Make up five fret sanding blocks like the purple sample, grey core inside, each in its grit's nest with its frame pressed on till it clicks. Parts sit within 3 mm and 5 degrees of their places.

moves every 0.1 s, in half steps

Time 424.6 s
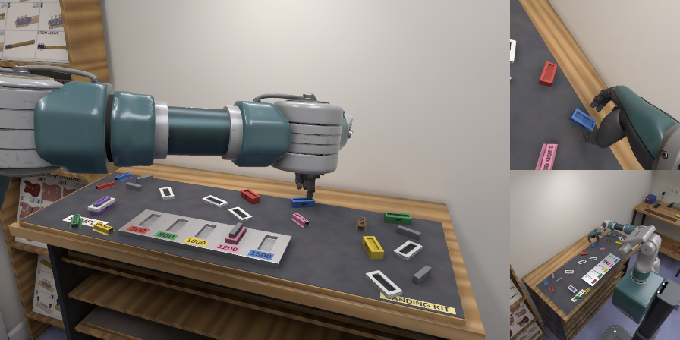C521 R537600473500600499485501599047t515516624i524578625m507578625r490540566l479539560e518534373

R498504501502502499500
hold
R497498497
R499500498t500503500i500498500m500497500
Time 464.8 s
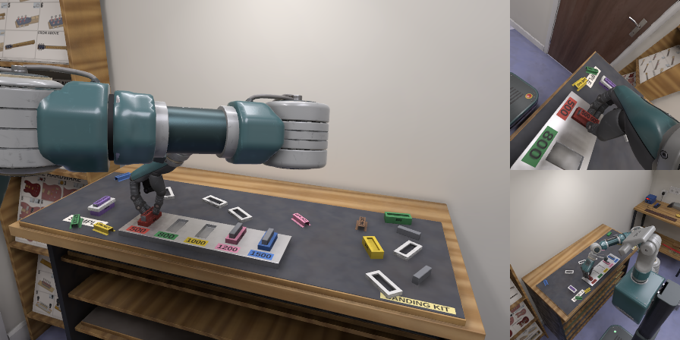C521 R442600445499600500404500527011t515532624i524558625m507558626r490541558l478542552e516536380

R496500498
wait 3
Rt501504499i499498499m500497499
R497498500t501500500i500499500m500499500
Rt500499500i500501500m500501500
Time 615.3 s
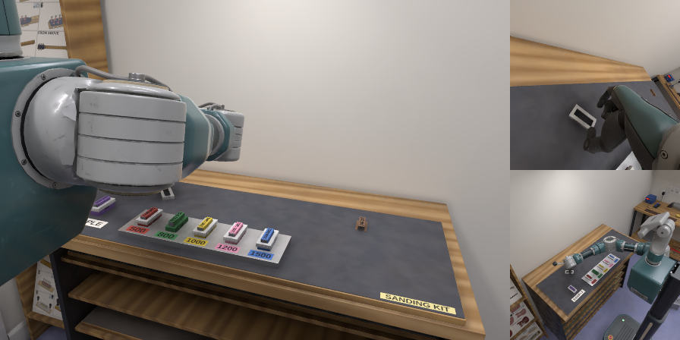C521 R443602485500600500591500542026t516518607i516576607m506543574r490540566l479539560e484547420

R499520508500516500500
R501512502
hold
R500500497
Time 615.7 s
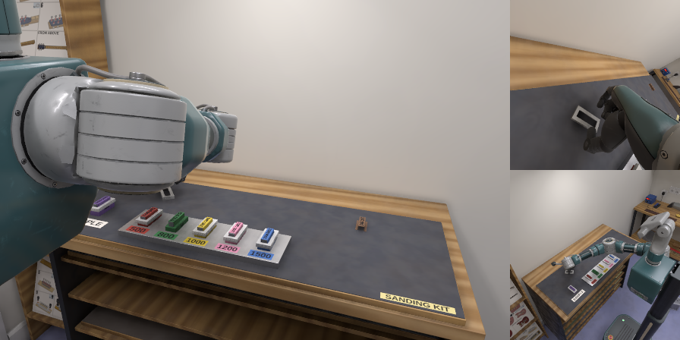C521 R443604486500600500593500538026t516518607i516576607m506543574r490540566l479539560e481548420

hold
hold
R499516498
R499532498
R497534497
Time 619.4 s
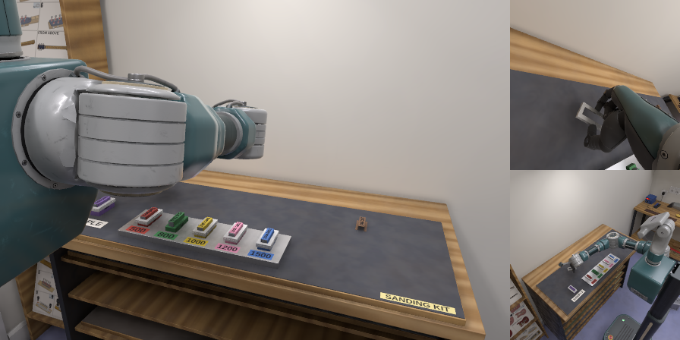C521 R446599479500600501574500568017t517523607i518565608m506545565r490542558l478541552e495546418

R515496455500436500500e589486470
R515498455499434498500
R513498456499434498500
R513498456500434500500
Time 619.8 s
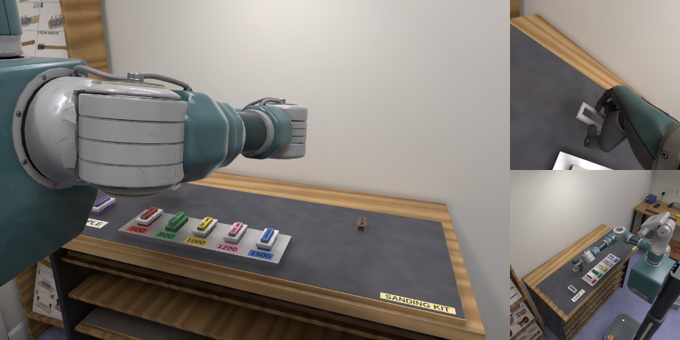C521 R449598470501600500534499594017t517523607i518565608m506545565r490542557l478541552e513543411

R513498456500436500500e573486454
R513498456498436501500e571482451
R513500456498434501500e568480447
R513500456500434500500
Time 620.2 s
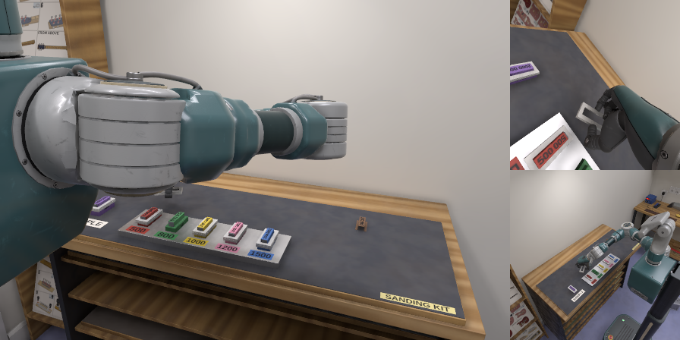C521 R452598461500600500487500599017t517523607i518565608m506545565r490542557l478541552e528540401

R513500456500436500500
R512502457500436500500
R513502456498434501500
R513502456497434500500
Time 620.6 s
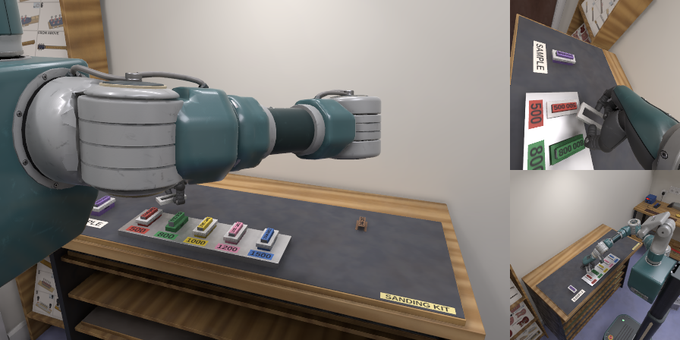C521 R455598451500600500443500582017t517523607i518565608m506545565r490542557l478541552e538536391

R514502457499434498500e528468467
R514504457500434500500e521474472
R513504459500438500500e515486477
R509506464498446501500e512500483
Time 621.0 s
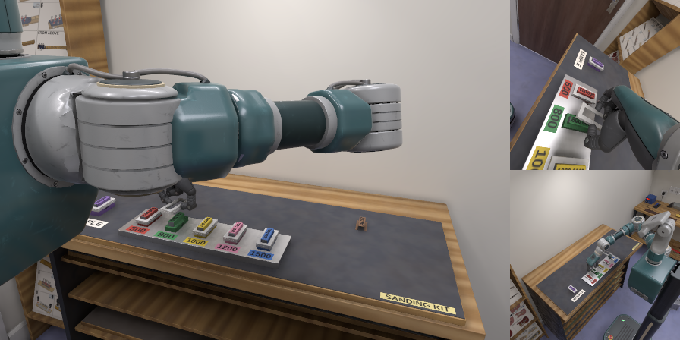C521 R458599443500600501413500549017t517523607i518565608m506545565r490542557l478541552e543531385

R506508472497456500500e507508489
R505514481499470498500e502512496
R501512486500482500500
R499508493
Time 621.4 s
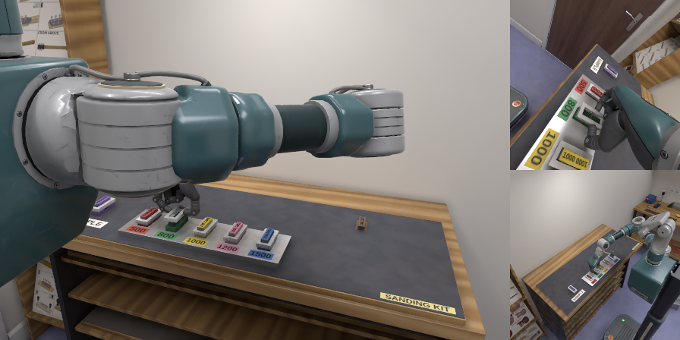C521 R459601439499600500405499532017t517523607i518565608m506545565r490542557l478541552e544532384

hold
hold
hold
R496502501491502502500i501494497r500501500
R497504503485504504500
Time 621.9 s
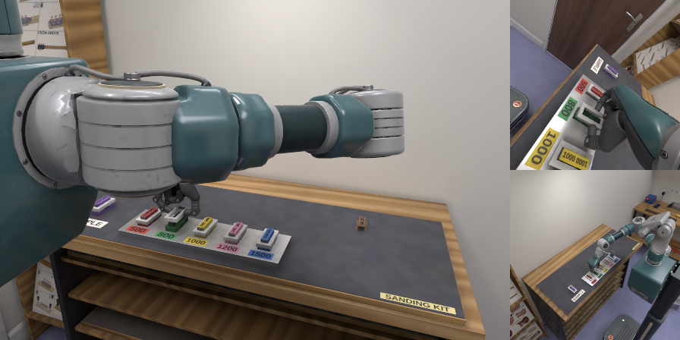C521 R459601439499600498405499532017t517523607i518565608m506545565r490542557l478541552e543533384

R495506504482504507500
R495506504483504508500
R496508501488502507500
R497510500493502503500
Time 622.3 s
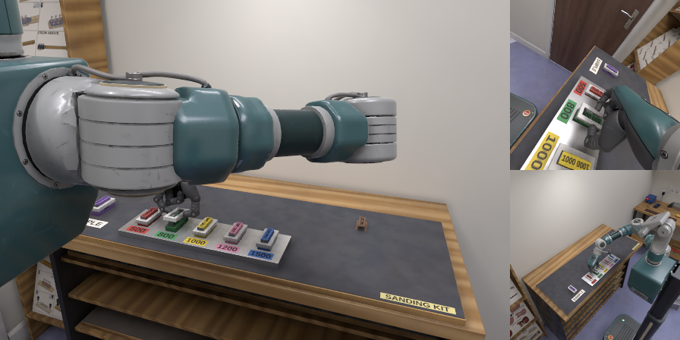C521 R459603440494599487406498535017t517523607i518565608m506545565r490543557l478541552e542536386

R496506495
R497502493502500499500
R498502494512500496500
R497504497519500492500
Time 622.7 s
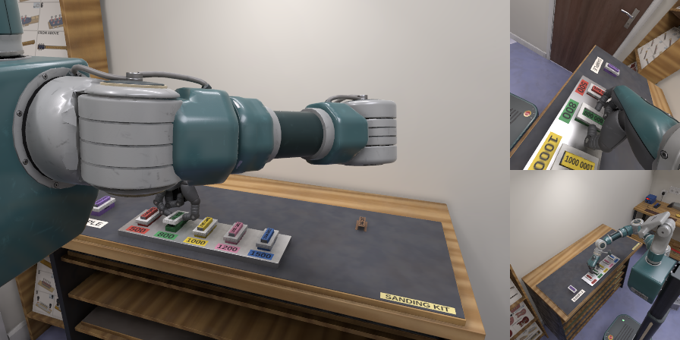C521 R459604439494599489406498535017t517523607i518565608m506545565r490543557l478541552e542536385

R496508498518500493500
R497508500510500497500
R497510500
R499508498e502498499
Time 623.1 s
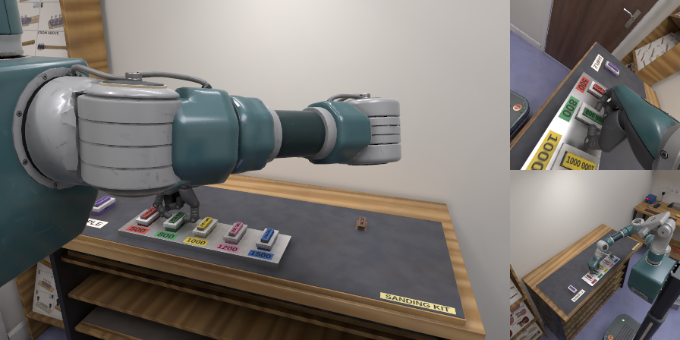C521 R459606440497600497406498535017t517523607i518565608m506545565r490543557l478541552e543536384

hold
hold
R496502498
hold
Rt500501499i500495498
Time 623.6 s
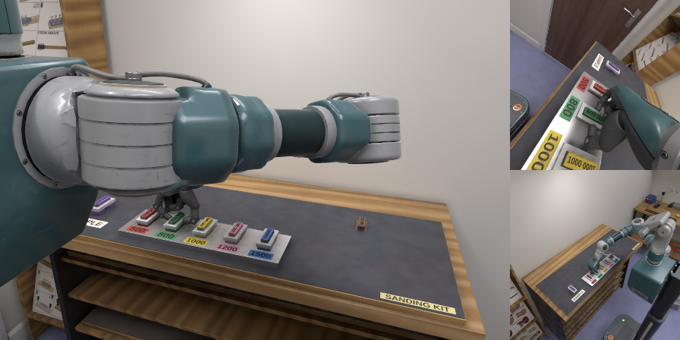C521 R459606439497600497406498535017t517523607i518565608m506545565r490543557l478541552e543535384

Rt500501500i500498500
R499500498t500499500i500501500
R499498498t500499500
R499496498502500499500t499497500i500502500
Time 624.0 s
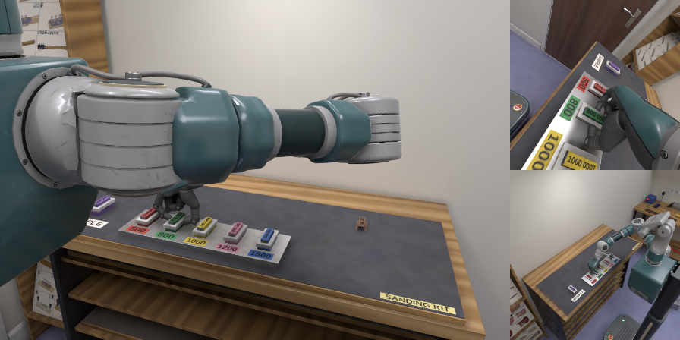C521 R459606439497600497406498535019t517522607i518566608m506545565r490543557l478541552e543535384

R497494497503496497500i500502500
R498492494506494495500t500498500i500502500
R499488496505494496500t501500500
R499486496t500502500i499503500m500499504r500500502l500498502
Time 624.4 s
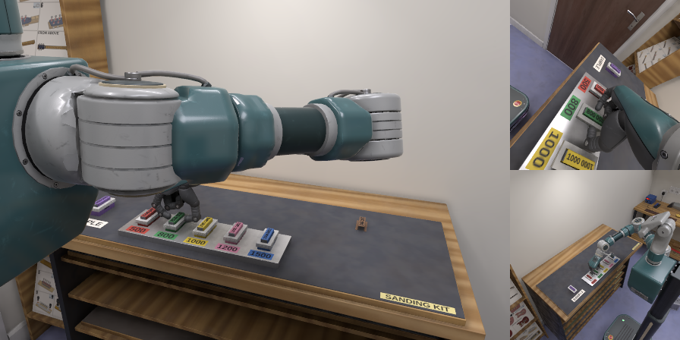C521 R459604439499600500405499532022t517520607i518568608m506545565r490543557l478541552e543534384

R499490498t500503500m500500506r500501504l500498504
Rm500499507r500498506l500499504
Ri500501499m500500506r500499504
Rl501500502
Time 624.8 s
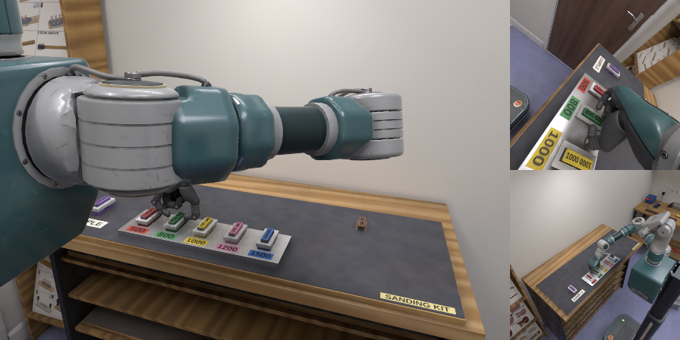C521 R459604439499600500405499531020t516522607i517571608m506543573r490541563l478540556e543534384

Rt501503500i501496500r500499503l501499503
Rt501505499i500495500m500500501
Ri500495500
Rt500503500i500495500l500500501
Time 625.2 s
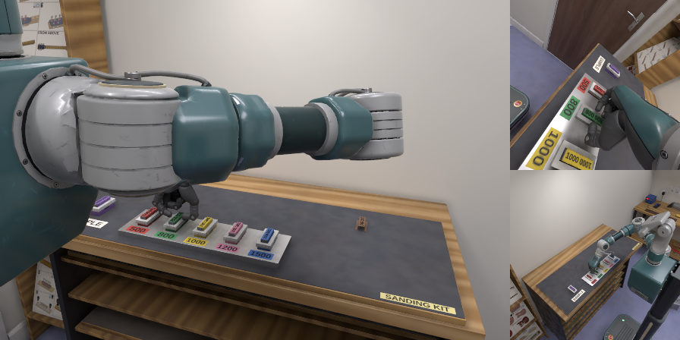C521 R459604439499600500405499531013t517527606i517566608m506544574r490540566l479539559e543534384

Rt500502500
Rt500502500
Rt500503500
Rt500500499
Rt500501499i500496499m500500499r500500499l500500499
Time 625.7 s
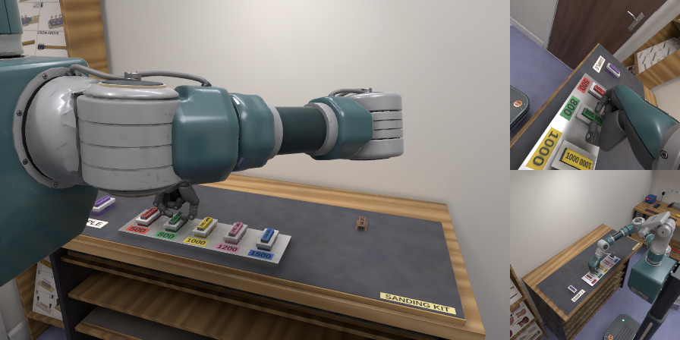C521 R459604439499600500405499531009t517530606i518563608m506543574r490540566l479539560e543534384

Rt500501500i500499500m499500500r499500500l501500500
Ri500498499l501500500
R496504498i500502500m500500501r500500501
R497510500i500501500
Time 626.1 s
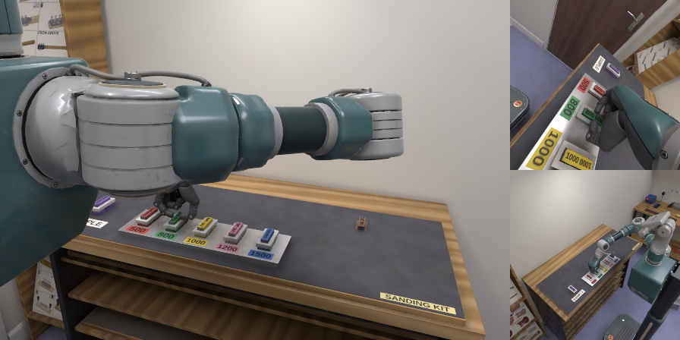C521 R459604439499600500405499531007t517531606i518561607m506543574r490540566l479539559e543534384

R497520500
R499526498t500501500
R499526498
Rr500500499
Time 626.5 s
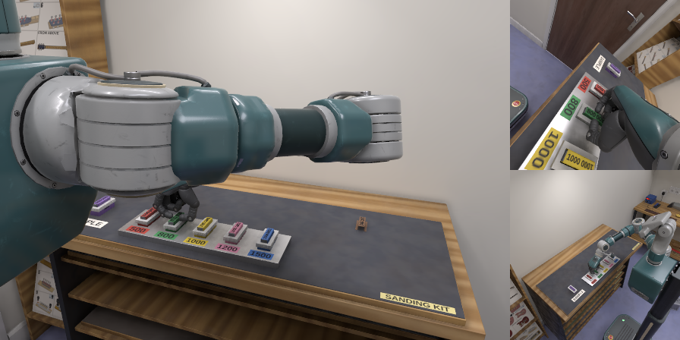C521 R459605439499600501405499532006t517532604i518562606m506543574r490540566l479539560e543535384

R500516497t501502501i500498501m500500498r500500498l500501498
R500508497t501505500i501496500m500500497r500500497l500500497
R499500496m500500497r500500497
R497496497i500496500m500500497r500500497l501500497
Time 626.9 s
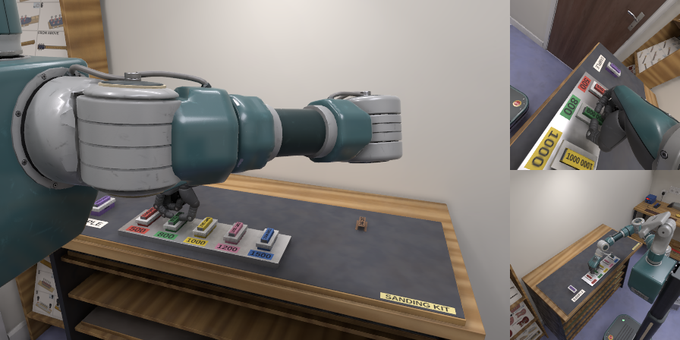C521 R459605439499600500405499532003t518534605i519560606m506543572r490540563l479539557e543535384

R497494497t500503500i500498500m500500497r500500497
Rt500502500m500500497r500500497l501501498
R497498497t500499500i500501500m500500497r500500497l500501498
Rt500498500m500500499r500501500l499501500
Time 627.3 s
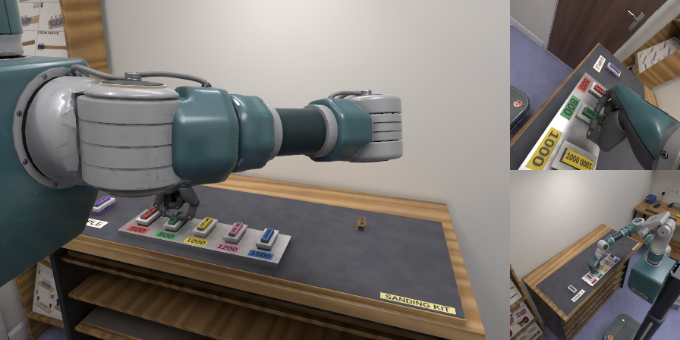C521 R459604439499600500405499531003t518534606i519561607m506544568r490540560l479540554e543534384

Rt500499500m500500501l500500501
Rt500501500i500499500m500500501r500500501
Rt500501500l501499500
Rt500499500i500501500
Rt500498500i500502500
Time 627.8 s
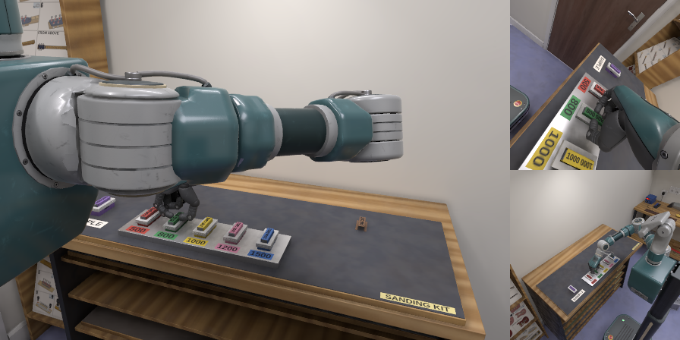C521 R459604439499600500405499531005t518532606i518562607m506543569r491540561l479539555e543534384

Rt500497501i500503500
Rt499494500i499506500m500500501r500500501l500500501
Rt499490501i499509500m500500503r500500502l500500503
Rm500500504
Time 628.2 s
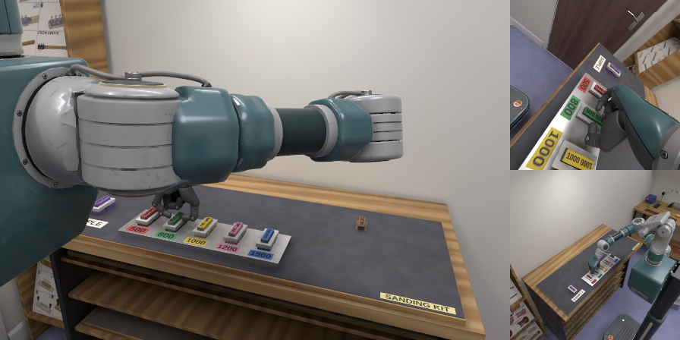C521 R459604439499600500405499531017t517524607i518569607m506543570r491540562l479539556e543534384

Rt500495500i499505500m500500504r500500502l500500503
Rr500500502
Rl500500502
Rm500500501r499500502
R496504498
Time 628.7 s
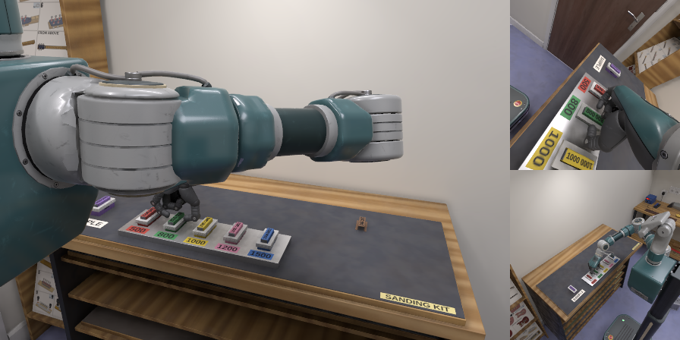C521 R459604439499600500405499531021t517522606i517572607m506543574r490540565l479539559e543534384

R497508500
R497510500r500500501
R499510498
R497506497
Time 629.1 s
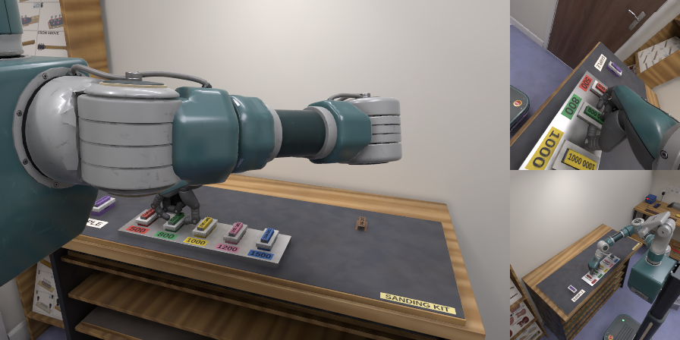C521 R459606439499600500405499531021t517522606i517572607m506543574r490540566l479539560e543535384

hold
hold
R497500500t500505500i500496501
hold
Ri500495500
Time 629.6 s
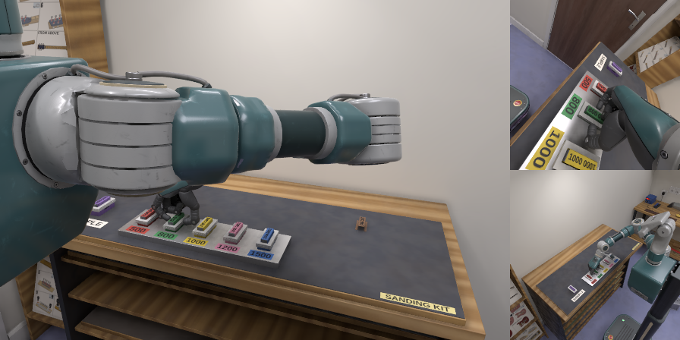C521 R459607439499600500405499531017t517524607i517570608m506543574r490540566l479539560e543536384

Rt500498500i501495500
Ri500499499
Rt500502499i501497499m500500499r500500499l500500499
Rt500507498i501495498m500500497r500500497l500500497
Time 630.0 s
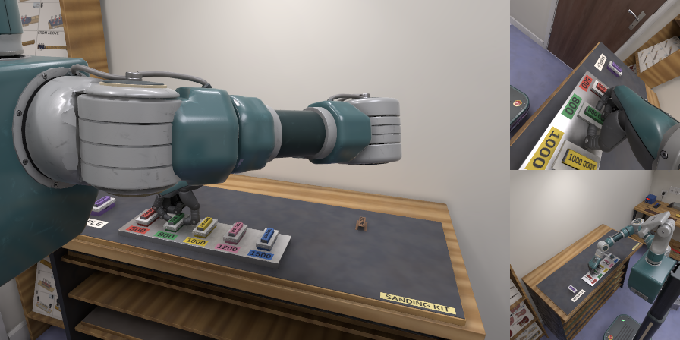C521 R459607439499600500405499531017t517523607i517567608m506543574r490540566l479539559e543536384

Rt500508498i501493497l501500497
R497498497t500506498m500500497r500500497
R497494497t500508498i501491497m500500497r500500497l501501498
R497492500t501508498m500500497l501501498
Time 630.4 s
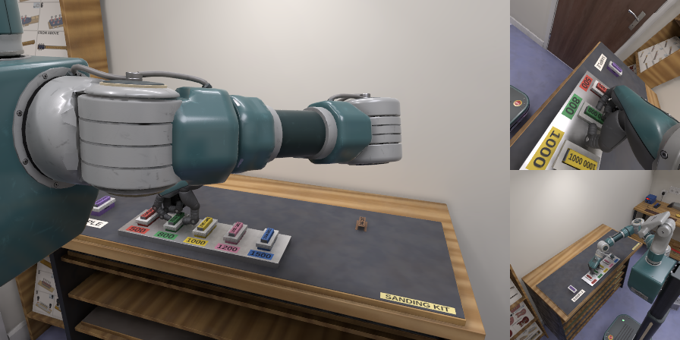C521 R459606439499600500405499531015t517525607i517567608m506543570r490540562l479540556e543535384

Rm500500497r500500497l500500498
Rm500500497r500500497l500500498
hold
R497500497t500508497m500500497r500501497l500501498
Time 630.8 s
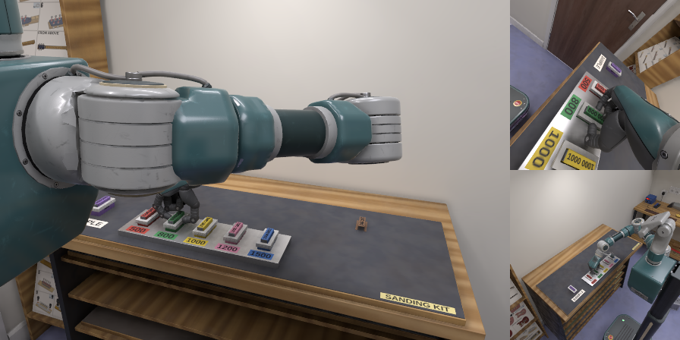C521 R459606439499600500405499531015t517525607i517567608m506543566r490540559l479540553e543535384

R497502497t500504498i501496498m500500499r500500499l500500499
R497506497t500499500i500499500m500500501r500500501l500500501e498494504
R497506500i500501500m500500502e500494503
R497502500t500498500i500501500
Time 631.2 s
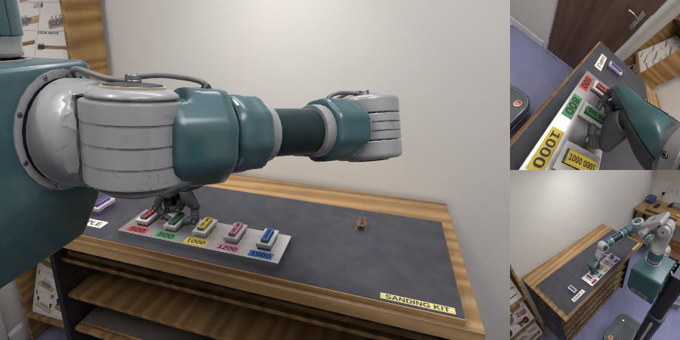C521 R459607439499600500405499531017t517524607i517568608m506543567r490540559l478540554e543534384

Rt500497500i500502500
R499498498t500497500i500503500
R497486500t499494500i499508499m500500503r500500502l500500502
R497468500t499496500m500500505r500500504
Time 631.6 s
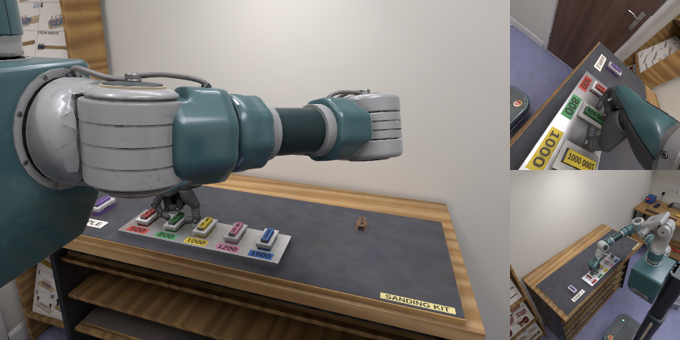C521 R459605439499600500405499531024t517519607i517573608m506543569r490540560l478540555e543534384

R496446495i499504500m500500505r500500504l500500503
R495426491i500501500m500500504r500501503
R493412488r500500502
R491408479m500500502r500500502l500500501
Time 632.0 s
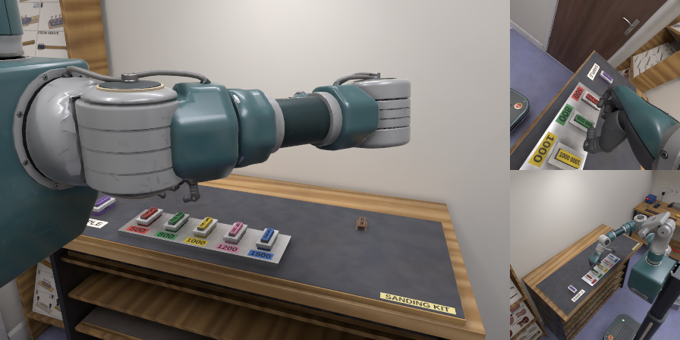C521 R459589437499600500405499531027t516518607i516576608m506543573r490540564l478540557e545528382

R490416475r500500502e506456488
R490434475
R489458480l501499502
R494482489
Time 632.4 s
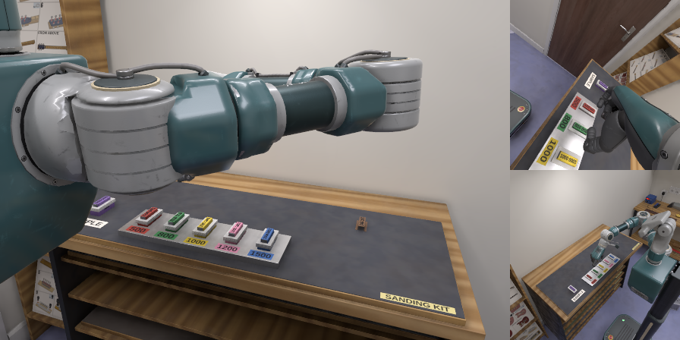C521 R457577433499600500405499531027t516518607i516576608m506543574r490540566l478540559e546521380

Rl501499501
hold
hold
hold
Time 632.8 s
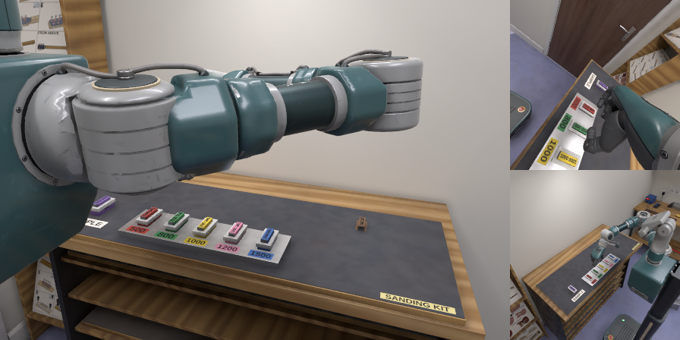C521 R457577433499600500405499531027t516518607i516576608m506543574r490540566l479539559e546520380

hold
hold
hold
hold
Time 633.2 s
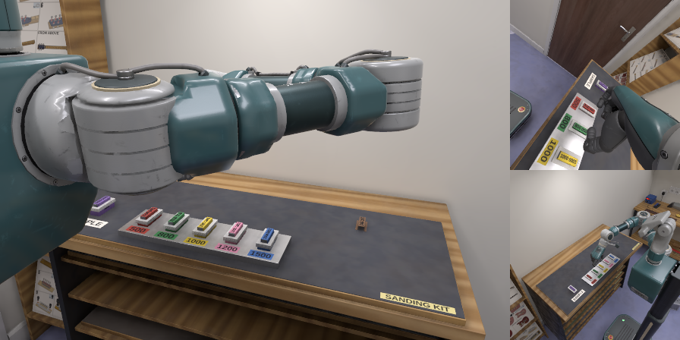C521 R457577433499600500405499531027t516518607i516576608m506543574r490540566l479539559e546521380

hold
hold
hold
hold
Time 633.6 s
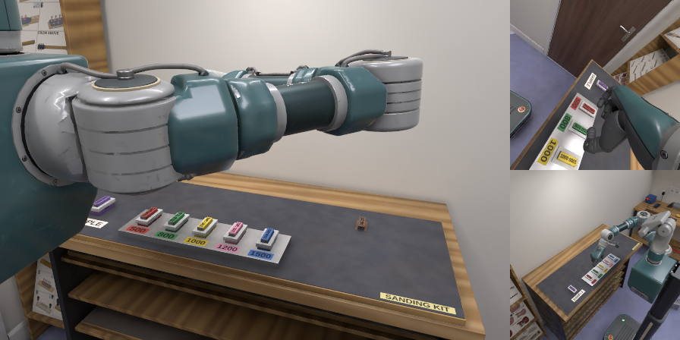C521 R457577433499600500405499531027t516518607i516576608m506543574r490540566l479539559e546521380

done
